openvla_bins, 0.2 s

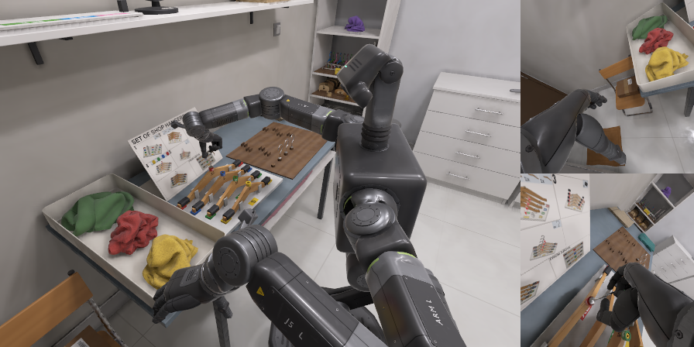R -218 -79 1224, 0 82 57, 36 -53 76, 10, tips 18 29 106, 18 64 108, 6 44 74, -10 40 66, -22 39 60. L -120 254 535, 1 82 57, 98 10 -15, 96, tips 15 12 123, 21 -106 124, 4 -106 125, -13 -107 122, -28 -104 102. Base. Camera 806, 0 -82 -57

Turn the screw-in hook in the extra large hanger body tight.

128 118 122 129 88 101 25 127 129 128 128 128 128 128 128 128 128 128 128 128 128 128 128 127 128 128 128 128 255 128 128 128 128 128 128 128 128 128 128 128 128 128 128 128 128 128 128
